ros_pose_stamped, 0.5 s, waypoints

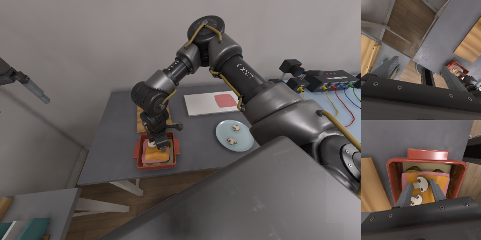R 389 -70 55, 0 0 -100, -100 9 0, 45. L 552 277 322, 0 0 -100, 0 -100 0, 110. Base. Head -26 52. Camera 118 -33 571, 56 -27 -78, -44 -90 0
right_pose: {position: {x: 0.3892, y: -0.0699, z: 0.0549}, orientation: {x: -0.674, y: 0.738, z: 0.001, w: 0.001}}
right_gripper: {position: 0.0452}
left_pose: {position: {x: 0.5520, y: 0.2772, z: 0.3222}, orientation: {x: 1.000, y: 0.000, z: 0.000, w: 0.000}}
left_gripper: {position: 0.1100}
base: {forward: 0.0000, left: 0.0000, turn_left: 0.000}
head: {pan: -0.456, tilt: 0.900}

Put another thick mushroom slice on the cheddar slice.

right_pose: {position: {x: 0.3816, y: -0.1257, z: 0.0915}, orientation: {x: -0.699, y: 0.715, z: 0.000, w: 0.002}}
left_pose: {position: {x: 0.5519, y: 0.2773, z: 0.3223}, orientation: {x: 1.000, y: 0.000, z: 0.000, w: 0.000}}
base: {forward: 0.0001, left: 0.0000, turn_left: 0.000}
